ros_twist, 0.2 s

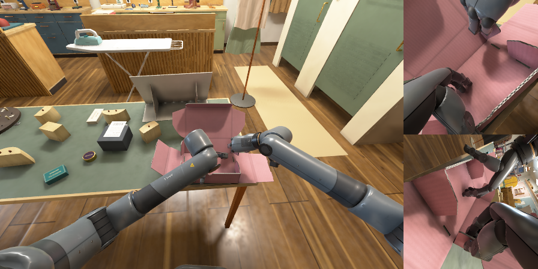R 595 -131 60, 55 2 -83, -5 100 -1, 0, tips 15 37 123, 24 51 124, 6 51 123, -13 42 57. L 492 12 34, -32 2 -95, -95 8 32, 96, tips 16 23 118, 29 -103 124, 6 -99 124, -17 -98 121. Base. Head 3 46. Camera 124 4 627, 70 3 -71, 5 -100 0

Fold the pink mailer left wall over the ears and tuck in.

right_twist: {linear: {x: -0.068, y: -0.001, z: -0.063}, angular: {x: 0.04, y: -0.70, z: 0.00}}
right_gripper: {position: 0.000}
right_thumb: {thumb_x: 0.000, thumb_y: 0.000, thumb_z: 0.000}
right_index: {index_x: 0.000, index_y: 0.000, index_z: 0.000}
right_middle: {middle_x: 0.000, middle_y: 0.000, middle_z: 0.000}
right_ring: {ring_x: 0.000, ring_y: 0.000, ring_z: 0.000}
left_twist: {linear: {x: -0.002, y: 0.000, z: 0.001}, angular: {x: 0.00, y: 0.00, z: 0.00}}
left_gripper: {position: 0.093}
left_thumb: {thumb_x: 0.000, thumb_y: 0.000, thumb_z: 0.000}
left_index: {index_x: 0.000, index_y: 0.000, index_z: 0.000}
left_middle: {middle_x: 0.000, middle_y: 0.000, middle_z: 0.000}
left_ring: {ring_x: 0.000, ring_y: 0.000, ring_z: 0.000}
cmd_vel: {linear: {x: 0.000, y: 0.000}, angular: {z: 0.00}}
head: {pan: 0.00, tilt: 0.00}
